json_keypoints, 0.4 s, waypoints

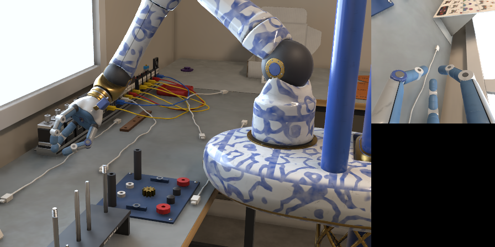R 567 115 76, 26 82 -51, 91 -3 40, 26, tips 0 -21 147, 18 10 146, -18 11 146. Base. Camera -47 1205 527, 26 -92 -31, -96 -28 2
{"arm": {"points": [536.4, 17.4, 138.2, 546.6, 116.3, 67.2, 588.3, 114.7, 85.6], "thumb": [0.0, -20.7, 146.8], "index": [18.1, 10.1, 146.5], "middle": [-18.1, 10.6, 146.3]}, "base": [0.0, 0.0, 0.000]}

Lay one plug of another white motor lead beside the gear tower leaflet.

{"arm": {"points": [612.1, 145.6, 107.4, 595.1, 237.9, 29.4, 634.5, 249.9, 48.0], "thumb": [0.0, -19.8, 146.5], "index": [17.6, 10.5, 146.6], "middle": [-18.2, 10.6, 146.1]}, "base": [0.0, -0.1, 0.000]}
